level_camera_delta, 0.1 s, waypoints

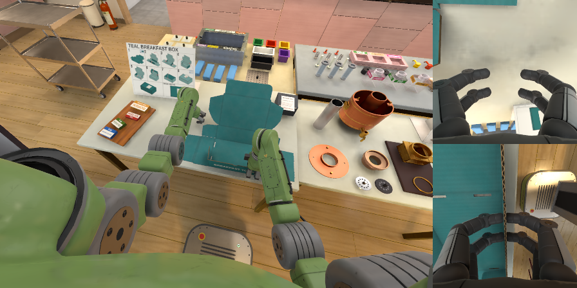R 167 729 306, -1 100 -3, -21 -3 -98, 0, tips 18 -7 130, 18 6 130, -18 7 130, -18 -8 130. L -136 749 644, -4 95 31, -98 -10 17, 46, tips 18 31 131, 18 -31 131, -18 -31 130, -18 31 130. Base. Camera 1555, 0 85 53, 100 0 0

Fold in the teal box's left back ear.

R500503499500500500501t500517485i500473477m499475482r500528475 L517477437495502497501t500500500i500499500m500500500r500500500 B500500500
